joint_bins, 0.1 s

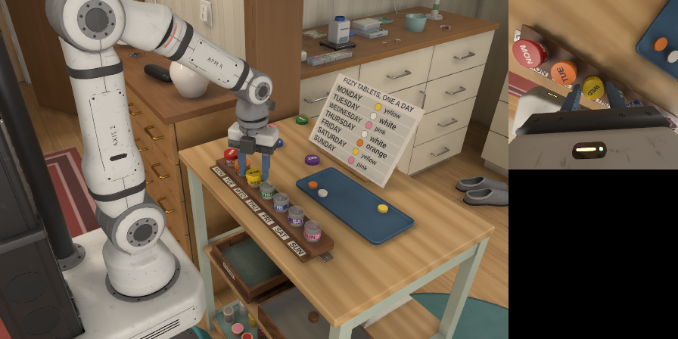R joints -4 -5 133 0 52 -31, 377 23 55, 0 0 -100, 58 -82 0, 47. Torso joints 319. Base. Camera -87 -713 627, 45 71 -54, 84 -54 -2

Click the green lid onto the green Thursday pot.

126 129 123 128 133 128 109 128 128 128 128
